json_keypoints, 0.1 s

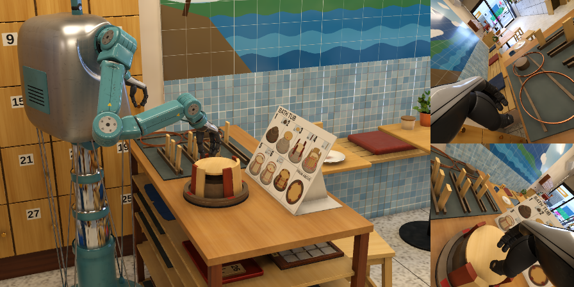R 241 -438 172, -3 -2 -100, 100 7 -3, 30, tips 15 24 124, 21 69 126, 4 69 125. L 450 266 176, 0 0 -100, -99 14 0, 20, tips 15 -29 125, 21 -64 126, 4 -64 125. Base. Camera -1007 -1823 864, 64 69 -33, 73 -68 -1
{"right": {"points": [244.6, -434.8, 292.0, 216.4, -439.3, 172.8, 266.3, -435.7, 171.4], "thumb": [15.1, 24.4, 124.3], "index": [21.2, 69.4, 125.6], "middle": [4.4, 69.3, 125.4]}, "left": {"points": [449.8, 265.8, 296.4, 430.3, 268.6, 176.4, 469.6, 262.9, 176.5], "thumb": [15.0, -29.4, 124.8], "index": [20.9, -64.1, 125.5], "middle": [3.8, -64.1, 125.4]}, "base": [0.0, 0.0, 0.000]}

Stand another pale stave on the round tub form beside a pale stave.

{"right": {"points": [297.3, -422.6, 293.0, 268.1, -424.9, 174.0, 318.2, -423.8, 172.2], "thumb": [15.3, 24.1, 124.3], "index": [21.2, 69.3, 124.9], "middle": [4.4, 69.5, 125.4]}, "left": {"points": [450.1, 265.5, 296.6, 430.6, 268.4, 176.6, 469.8, 262.6, 176.6], "thumb": [15.1, -29.1, 124.9], "index": [20.9, -64.3, 125.5], "middle": [3.8, -63.9, 125.4]}, "base": [-0.1, -0.2, -0.001]}
